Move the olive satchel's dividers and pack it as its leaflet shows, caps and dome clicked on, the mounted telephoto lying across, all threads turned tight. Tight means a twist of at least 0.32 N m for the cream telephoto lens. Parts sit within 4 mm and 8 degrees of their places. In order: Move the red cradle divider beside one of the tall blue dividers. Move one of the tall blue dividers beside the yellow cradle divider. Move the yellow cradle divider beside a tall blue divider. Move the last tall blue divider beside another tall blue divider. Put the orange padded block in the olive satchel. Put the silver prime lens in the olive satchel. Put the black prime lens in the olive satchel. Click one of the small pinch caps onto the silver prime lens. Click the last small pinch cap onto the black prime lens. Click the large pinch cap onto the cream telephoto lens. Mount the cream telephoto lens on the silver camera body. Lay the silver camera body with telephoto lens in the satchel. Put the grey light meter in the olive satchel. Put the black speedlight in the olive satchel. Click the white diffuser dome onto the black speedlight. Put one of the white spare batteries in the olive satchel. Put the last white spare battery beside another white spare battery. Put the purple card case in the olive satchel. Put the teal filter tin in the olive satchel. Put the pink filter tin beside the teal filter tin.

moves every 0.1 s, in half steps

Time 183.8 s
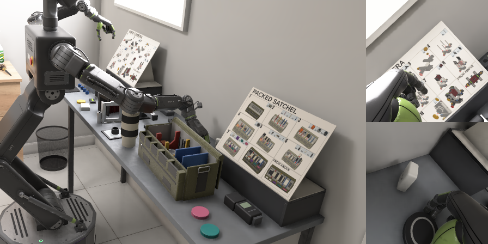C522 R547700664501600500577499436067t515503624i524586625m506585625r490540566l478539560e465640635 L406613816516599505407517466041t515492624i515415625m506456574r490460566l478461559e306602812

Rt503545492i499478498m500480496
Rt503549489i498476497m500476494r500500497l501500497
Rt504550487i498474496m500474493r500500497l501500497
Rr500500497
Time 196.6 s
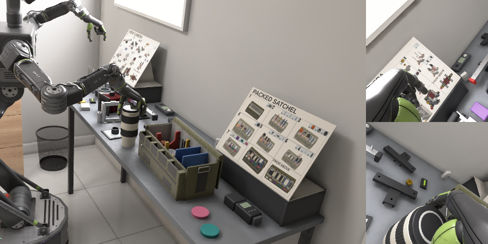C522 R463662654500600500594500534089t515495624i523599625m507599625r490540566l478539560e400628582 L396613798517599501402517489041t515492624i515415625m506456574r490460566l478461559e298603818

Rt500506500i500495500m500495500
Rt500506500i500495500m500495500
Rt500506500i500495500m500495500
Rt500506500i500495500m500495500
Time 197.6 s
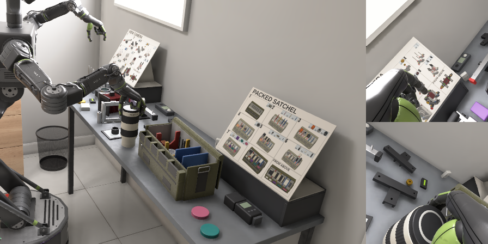C522 R463662654500600500594500534070t515504624i524590625m506590625r490540563l479539558e400628582 L396613798517599501402517489041t515492624i515415625m506456574r490460566l478461559e298603818

Rt503540493i499480499m500481497r500500497l501500497
hold
Rr500500497l500500498
R498494500r500501497l500500498
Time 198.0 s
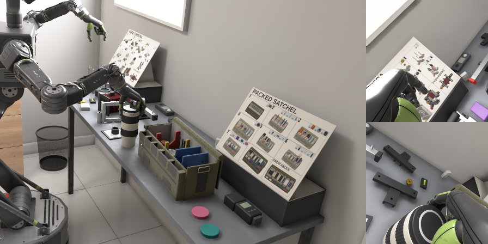C522 R463662654500600500594500534070t515505624i524590625m506590625r490540560l479539555e400628582 L396613798517599501402517489041t515492624i515415625m506456574r490460566l478461559e298603818

R498476502500498500500
R499454508500496500500r500501498l500501498
R502430524500490498500
R500418544500484498500
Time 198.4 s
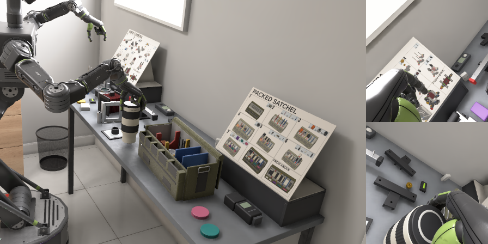C522 R464655656499600500593501538070t515505624i524590625m506590625r490541558l479540553e402626584 L396613798517599502402517489041t515492624i515415625m506456574r490460566l478461559e298603818

R501414556500478498500r500501499l500501499
R503418562500476500500e544476550
R503422562500476500500e544470554
R503422562500476500500r499501499l500501499e541470558
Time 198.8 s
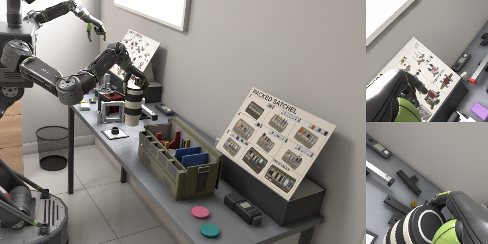C522 R465639669500600500585500553070t515505624i524590625m507590625r490542557l478541552e412621595 L396613798517599501402517488041t515492624i515415625m506456574r490460566l478461559e297603818

R503422562500476500500e539468562
R503420562502476498500e535466563
R501422562502474498500e531464565
R501424560500476498500e527456564
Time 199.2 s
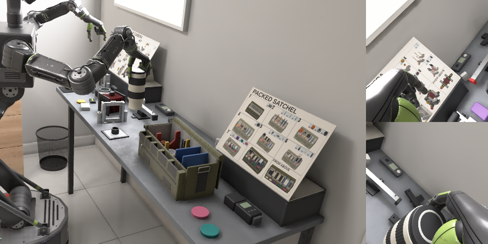C522 R466623683500600500574500568070t515505624i524590625m507590625r490543556l478542551e419614608 L396613798517599501402517489041t515492624i515415625m506456574r490460566l478461559e297603818

R501432554500478500500
R500442542500482500500
R498464522
R498484504502498498500
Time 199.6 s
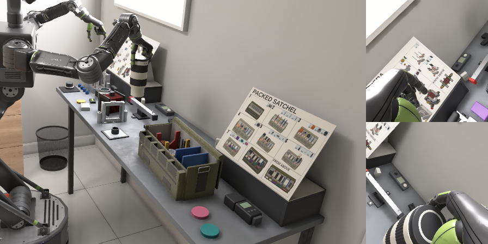C522 R466613693500600499565500576070t515505624i524590625m507590625r490543556l478542551e423606619 L396613799517599501402517488041t515492624i515415625m506456574r490460566l478461559e297603818

hold
hold
R498492498500500500500
hold
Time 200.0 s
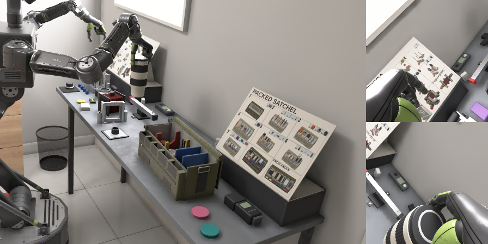C522 R466613693500600500565500576070t515505624i524590625m507590625r490543556l478542551e422607619 L396613798517599501402517489041t515492624i515415625m506456574r490460566l478461559e297603818

B500500503
B500502511
B500504522
B500506534
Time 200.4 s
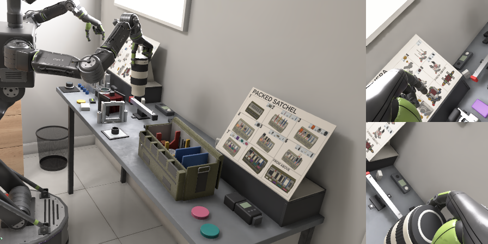C522 R466613698500600500562500578070t515505624i524590625m507590625r490543556l478542551e424607623 L392613801517599502403517485041t515492624i515415625m506456574r490460566l478461559e293603818

B500507545
B500509554
B500510562
B500511569
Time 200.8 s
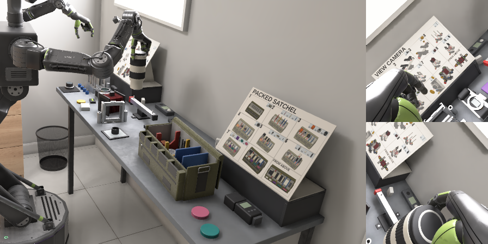C522 R461613725500600500549500587070t515505624i524590625m507590625r490543556l478542551e432607643 L372613815516599505406517470041t515492624i515415625m506456574r490460566l478461559e271603815

B500512574
B500513577
B500513579
B500513578
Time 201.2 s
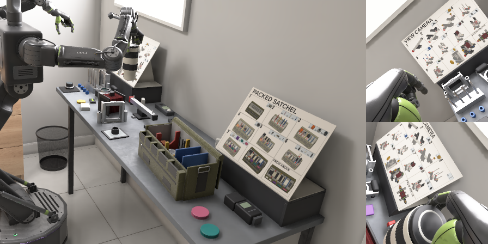C522 R446613761500600500528500596070t515505624i524590625m507590625r490543556l478542551e436607675 L339613828515599508415517450041t515492624i515415625m506456574r490460566l478461559e241603806

B500513576
B500512571
B500511565
B500509557
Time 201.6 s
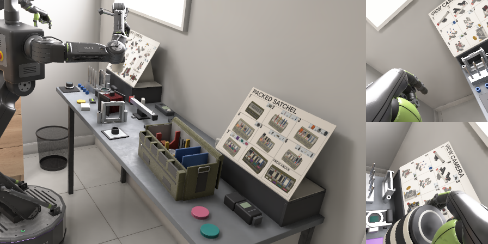C522 R427613789500600500509500600070t515505624i524590625m507590625r490543556l478542551e434607706 L309613834513599511427517434041t515492624i515415625m506456574r490460566l478461559e215603791

B500508548
R503494494 B500506539
B500505528
Rt504539493i497479499 B500503516
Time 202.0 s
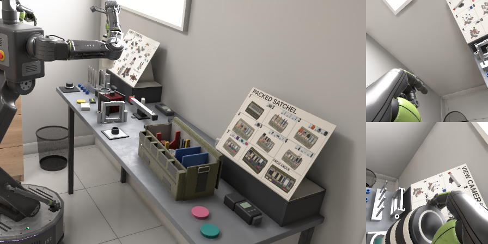C522 R410613806500600500494500600070t515505624i524590625m507590625r490543556l478542551e430607722 L286613834512598513437517424041t515492624i515415625m506456574r490460566l478461559e202603780

hold
hold
hold
hold
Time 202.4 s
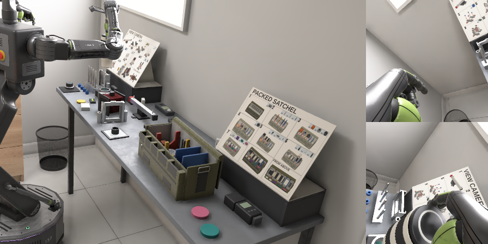C522 R409613807500600500493500600070t517505625i523590625m506589625r490543556l478542551e429607723 L285613834511599513438517424041t515492624i515415625m506456574r490460566l478461559e201603780

Rt501539493i499479499
hold
hold
hold
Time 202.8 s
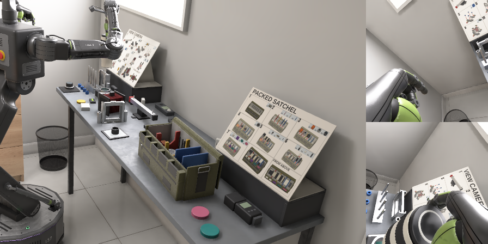C522 R409613807500600500493500600070t516505624i524590625m506589625r490543556l478542551e429607723 L285613834511599513438517424041t515492624i515415625m506456574r490460566l478461559e201603779

hold
R500514498
R498536498
R498556500
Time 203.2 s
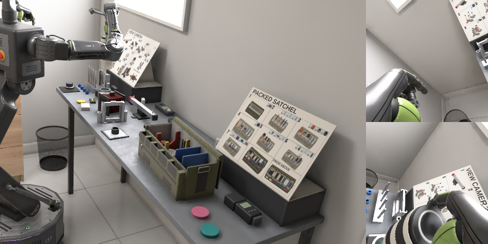C522 R409617808500600500493500600070t516505624i524590625m506589625r490543556l478542551e430609723 L285613834511599513438517424041t515492624i515415625m506456574r490460566l478461559e201603779

R496566502500498500500
R496576502
R496576502
R496570500502498500500t500539493
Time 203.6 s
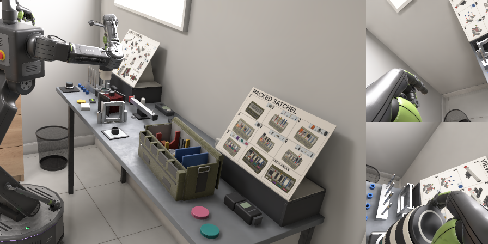C522 R408634809500600500492500600070t516505624i524590625m506589625r490543556l478542551e430619720 L285613834511599513438517424041t515492624i515415625m506456574r490460566l478461559e201603780

R496556500
R498528498
hold
hold
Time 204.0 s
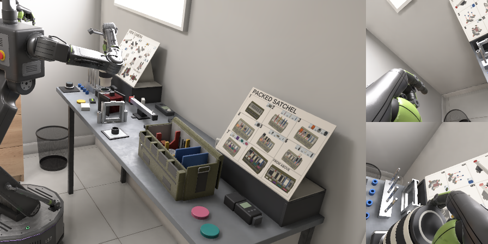C522 R408643809500600500491500600070t514505624i524590625m506590625r490543556l478542551e430624718 L285613834511599513438517424041t515492624i515415625m506456574r490460566l478461559e201603779

hold
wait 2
R500492496
Rt503538493
hold
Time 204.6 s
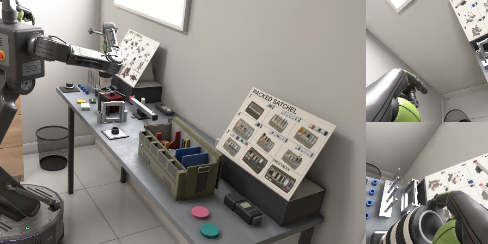C522 R408643809500600500491500600070t514505624i524590625m506590625r490543556l478542551e430624718 L285613834511599513438517424041t515492624i515415625m506456574r490460566l478461559e201603779

hold
R501500494500500502500
R501510490
R501512490498500502500
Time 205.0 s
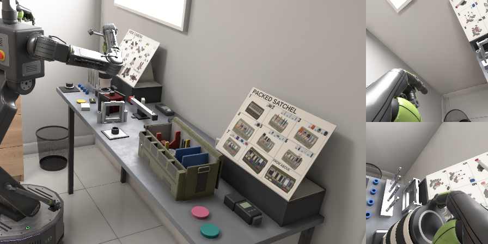C522 R408645808499600500491500600070t515505624i524590625m506590625r490543556l478542551e431625717 L285613834511599513438517424041t515492624i515415625m506456574r490460566l478461559e201603779

R503506492
hold
R500496496
hold
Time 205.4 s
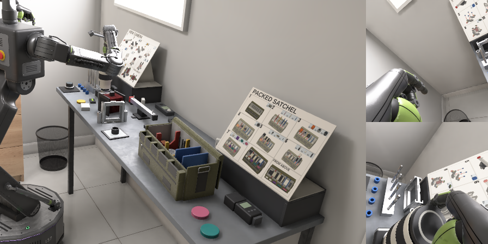C522 R408646808499600499491501600070t515505624i524590625m506590625r490543556l478542551e431626716 L285613834511599513438517424041t515492624i515415625m506456574r490460566l478461559e201603780

hold
R500496498
R502498500500500502500
R500500498
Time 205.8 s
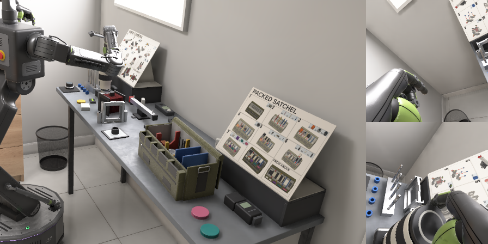C522 R408647808498600499492501600070t515505624i524590625m506590625r490543556l478542551e430626716 L285613834511599513438517424041t515492624i515415625m506456574r490460566l478461559e201603780

R500500498t504539493
R500502496502500500500
R500502496
hold
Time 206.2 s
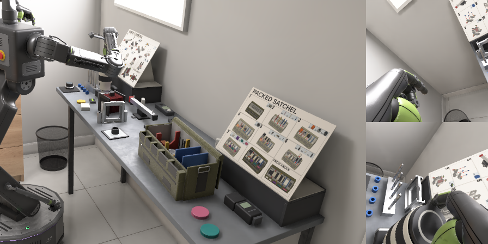C522 R408649808498600499491500600070t516505624i524590625m506590625r490543556l478542551e430627716 L285613834511599513438517424041t515492624i515415625m506456574r490460566l478461559e201603780

hold
hold
R500498498
R500504498
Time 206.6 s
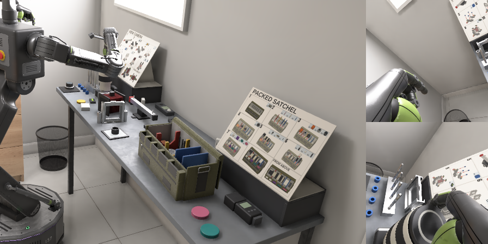C522 R408649808498600500491500600070t516505624i524590625m506589625r490543556l478542551e430627716 L285613834511599513438517424041t515492624i515415625m506456574r490460566l478461559e201603780

R500506496
R500508496500502500500
R500510498498516500500
R500508498498528500500
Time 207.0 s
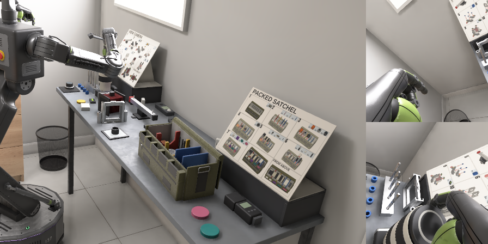C522 R408650808498600500499500600070t516504624i524590625m506589625r490543556l478542551e430628716 L285613834511598513438517424041t515492624i515415625m506456574r490460566l478461559e201603780

R500508498498536500500e500500500
R500508498500538500500e498500504
R500508498498536500500e495504508
R500508498498536500500e493504511
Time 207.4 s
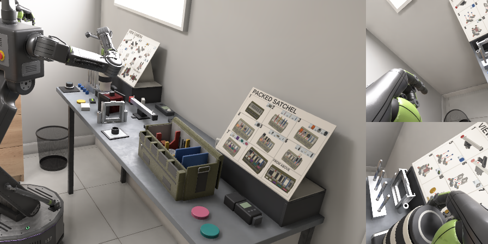C522 R408650808498600500525500597070t516504624i524589625m506589625r490543556l478542551e430627717 L285613834511599513438517424041t515492624i515415625m506456574r490460566l478461559e201602780

R500508498498538500500e491504515
R500508498498538500500e491502515
R500508498500538500500t502540493i498481499e489504517
R500508498500538500500e489504517
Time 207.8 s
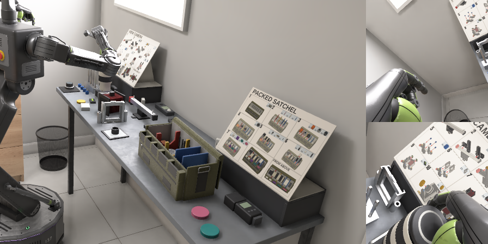C522 R408650808498600501551500586070t515504624i524589625m506589625r490543556l478542551e428627720 L285613834511598513438517424041t515492624i515415625m506456574r490460566l478461559e201602780

R500508498498536500500e486502521
R500508498498536500500e484502525
R500508498498538500500e482506525
R502508498498538500500e482502525
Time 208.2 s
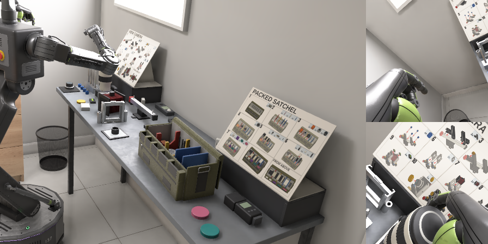C522 R407650808499600502571500570070t511504624i524589625m507589625r490543556l478542551e425628725 L285613834511599513438517424041t515492624i515415625m506456574r490460566l478461559e201603780

R502508496498538500500t507540494e482500525
R502508496498538500500e480502526
R502508496498540500500t509540494e478502528
R500508496498540502500e478500526
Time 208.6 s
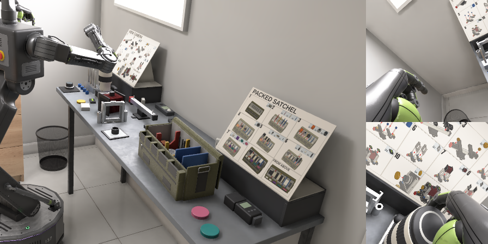C522 R407650808499600502588500548070t511504624i524589625m507589625r490543556l478542551e421627730 L285613834511599513438517424041t515492624i515415625m506456574r490460566l478461559e201603780

R500508496498540502500e480492526
R502508496498536500500t511540494e484486523
R503508494498524500500e491488515
Rt513540493e495494508
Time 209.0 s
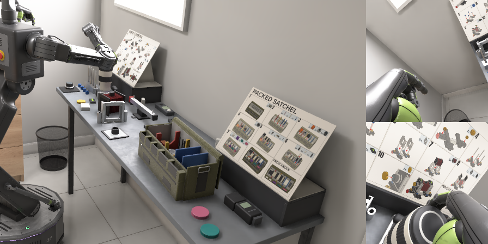C522 R407650808499600502595500531070t511504624i525589625m507589625r490543556l478542551e418624734 L285613834511599513438517424041t515492624i515415625m506456574r490460566l478461559e201602780

hold
hold
hold
R500482496496502502500t512540493i496481499m498481498e501474506
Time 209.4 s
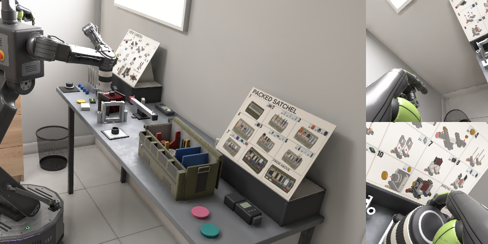C522 R407650808499600502595500531070t513504624i525589625m507589625r490543556l478542551e418624734 L285613834511598513438517424041t515492624i515415625m506456574r490460566l478461559e201602780

R498458496492496503500e507442507
R496448496488486505500e510432503
R495450492483478509500t498539493i499479499m500484497e508434501
R491458489479474510500e504434502
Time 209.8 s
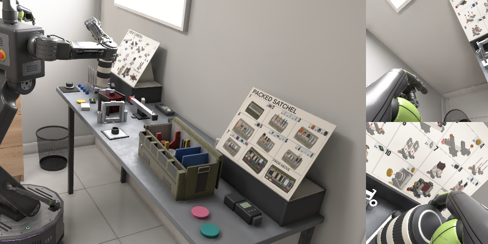C522 R406643807495599489590509542069t525505624i522591625m505588626r490543556l478542551e420612735 L285613834511599513438517424041t515492624i515415625m506456574r490460566l478461559e201603779

R491462491479472510500t494539494e500436502 Le502500500
R493466493477472508500t494539494e494436503
R493468493477472508500t494539493i500478499m501483497e490440505
R492468495479472510500e488446505
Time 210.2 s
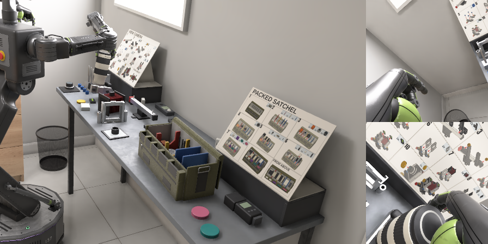C522 R404638805493595471579523557069t520505625i523591625m505589626r490543556l478542551e420600735 L285613834511599513438517424041t515492624i515415625m506456574r490460566l478461559e201603780

R490468495479472512500t495538493e483458511
R491470493479472510500e481474514
R491470491481470510500e483486515
R491470491485470513500e490490505
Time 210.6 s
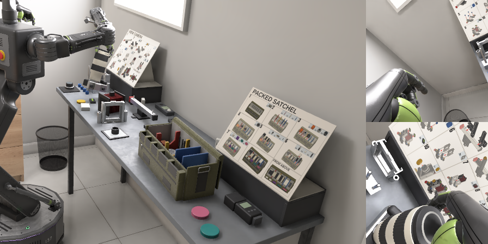C522 R402633804494590456563537568069t518506625i524591625m506590626r490543556l478542551e417594737 L285613834511599513438517424041t515492624i515415625m506456574r490460566l478461559e201603779

R493470491487468515500t497537493m501480496e492490503
R493472491487468517500e492492503
R491472491489468517500e489492507
R491472491489468517500e490492503
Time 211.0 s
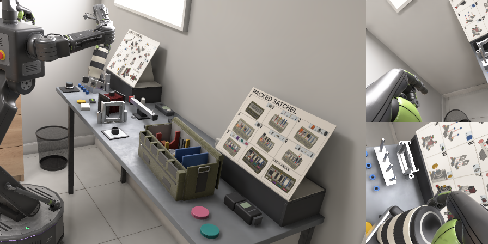C522 R401629803496586449540549578070t515506625i524591625m507590626r490543556l478542551e416592737 L285613834511599513438517424041t515492624i515415625m506456574r490460566l478461559e201602779

R489472491487466517500e486480503
R489470491487468515500e484478505
R491472491487468515500e483488509
R491472491487468517500e481494510
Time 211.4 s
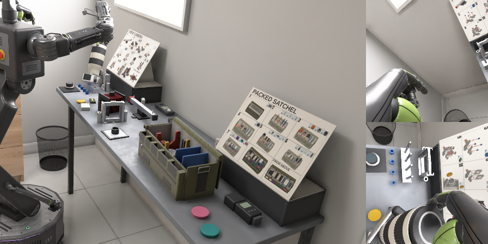C522 R398624801500582442514557581070t515506624i524592625m507591626r490543556l478542551e415589738 L285613834511598513438517424041t515492624i515415625m506456574r490460566l478461559e201602779

R491474491487466517500e481488508
R491474489491466515500e486484503 Le506508504
R489470489495468516500e490486497
R491474489499468516500e494496497 Le506506504
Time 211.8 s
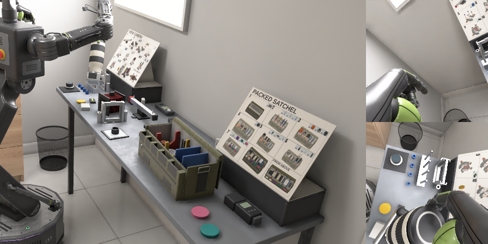C522 R397620799506580441487560579070t513507624i524592625m507592626r490543556l478542551e414587738 L285613834512599513438517424041t515492624i515415625m506456574r490460566l478461559e201602779

R491472491501466516500e494498497
R491476489499466516500t504536494i498476499e494504499
R491470489499468516500e492498499
R491472489499468514500e492500499
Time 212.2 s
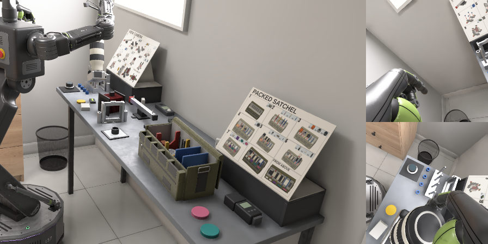C522 R395616798511583446461554575070t512507624i525592625m507592625r490543556l478542551e415586737 L285613834512599513438517424041t515492624i515415625m506456574r490460566l478461559e201602779

R491472487499468514500e490502501 Le504508504
R491472487499466514500t506536494i497476499
R491474489499466514500e488488497
R489470489503468514500e492482495
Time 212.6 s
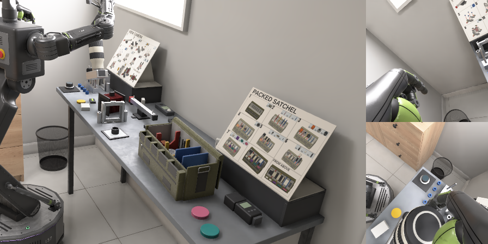C522 R393612796515586451437546563070t513506624i524592625m507592625r490543556l478542551e415586738 L285613834512598513438517424041t515492624i515415625m506456574r490460566l478461559e201602779

R491470489505468514500e492492495
R493474487507468515500e496502496
R491472487509470515500e501500490
R491472487511470513500t506536494e503504488
